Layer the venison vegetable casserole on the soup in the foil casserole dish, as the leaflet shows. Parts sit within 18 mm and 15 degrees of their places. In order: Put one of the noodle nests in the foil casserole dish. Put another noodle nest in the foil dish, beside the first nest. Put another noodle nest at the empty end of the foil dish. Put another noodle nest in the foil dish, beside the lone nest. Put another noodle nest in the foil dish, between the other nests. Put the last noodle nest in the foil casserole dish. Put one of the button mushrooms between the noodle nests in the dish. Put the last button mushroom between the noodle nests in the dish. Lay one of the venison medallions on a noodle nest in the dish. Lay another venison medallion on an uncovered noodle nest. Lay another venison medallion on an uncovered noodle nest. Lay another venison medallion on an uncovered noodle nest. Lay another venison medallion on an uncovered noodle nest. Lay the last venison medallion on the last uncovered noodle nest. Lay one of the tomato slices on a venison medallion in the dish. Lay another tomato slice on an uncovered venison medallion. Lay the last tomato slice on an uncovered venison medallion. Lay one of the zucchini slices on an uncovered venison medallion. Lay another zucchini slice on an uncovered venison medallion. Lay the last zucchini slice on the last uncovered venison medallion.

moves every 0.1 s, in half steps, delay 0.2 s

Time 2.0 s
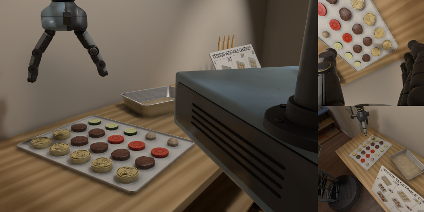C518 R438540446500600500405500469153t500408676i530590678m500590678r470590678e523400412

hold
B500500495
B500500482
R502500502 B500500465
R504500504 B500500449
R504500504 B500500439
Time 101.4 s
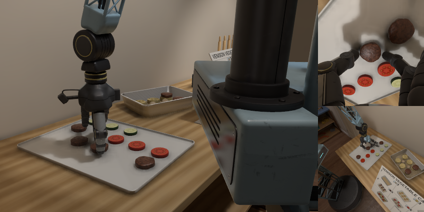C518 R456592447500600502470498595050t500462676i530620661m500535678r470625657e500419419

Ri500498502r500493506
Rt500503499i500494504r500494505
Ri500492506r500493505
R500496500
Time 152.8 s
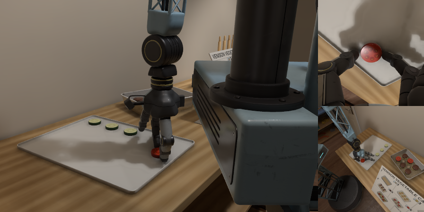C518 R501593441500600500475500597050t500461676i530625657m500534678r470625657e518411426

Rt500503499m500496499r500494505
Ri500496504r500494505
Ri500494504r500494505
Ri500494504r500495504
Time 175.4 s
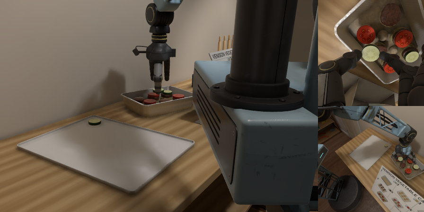C518 R501573539500600504509496600039t500467676i530614666m500529678r470614665e544433455

R525526529502530500500
R514522515500518500500
hold
hold
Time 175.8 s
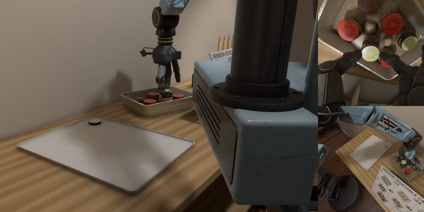C518 R506575545501600504529496596039t500467676i530614666m500529678r470614665e544437458

R500498498502500500500
hold
hold
R500518498
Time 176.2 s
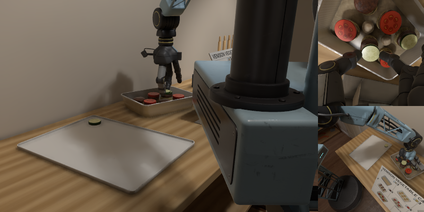C518 R507576546502600504532495594039t500467676i530614666m500529678r470614665e544438458

R502536498
R502540500
R500526502
R500512500
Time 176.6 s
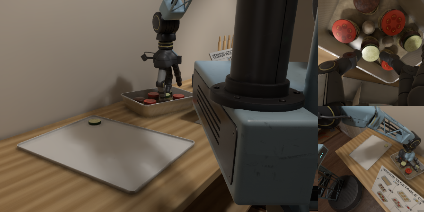C518 R507581546502600504532495595039t500467676i530614666m500529678r470614665e543440459

hold
hold
hold
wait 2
R500502500t500501500m500498500
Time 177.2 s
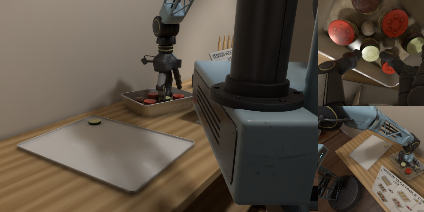C518 R507584546502600504532495595039t500467676i530614666m500529678r470614665e543442460

Rt500499500m500499500
Rm500501500
Rt500499500
R500496498t500499500m500501500
R500488498500502500500t500500499m500499500
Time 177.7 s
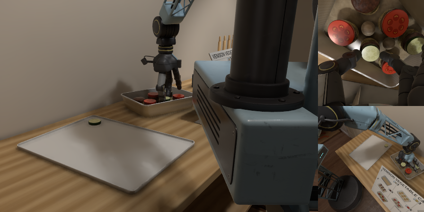C518 R507584546502600504532495595041t500466676i530614666m500531678r470614665e543443460

R497466497500504500500t500497500m500503500r500501500
R490448492498508500500t500493500i500505496m500507500r500505496
R464444475498518502500i500508494m500508500r500507494
R437456457498528502500i500508493r500507494
